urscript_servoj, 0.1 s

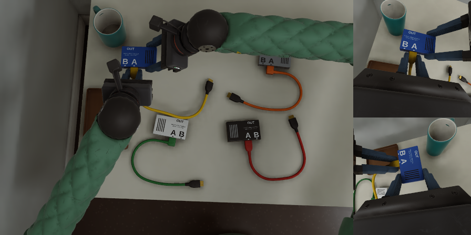R joints 89 78 -81 114 -87 58 -1, 752 -420 120, 49 39 -78, 61 -79 0, 55. L joints 75 2 -68 94 -126 74 32, 758 -356 116, 40 -56 -73, -80 -59 2, 19. Torso joints 470. Camera 492 -200 1016, 12 -15 -98, -78 -63 0
servoj([1.5584, 1.3531, -1.4162, 1.9965, -1.5114, 1.0198, -0.0141]) # right
rq_move(128) # right
servoj([1.3169, 0.0385, -1.1825, 1.6377, -2.2041, 1.2890, 0.5524]) # left
rq_move(211) # left
set_torso([0.470])

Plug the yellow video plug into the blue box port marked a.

servoj([1.5588, 1.3531, -1.4167, 1.9967, -1.5188, 1.0192, -0.0062]) # right
rq_move(152) # right
servoj([1.3168, 0.0398, -1.1825, 1.6418, -2.2036, 1.2918, 0.5549]) # left
rq_move(176) # left
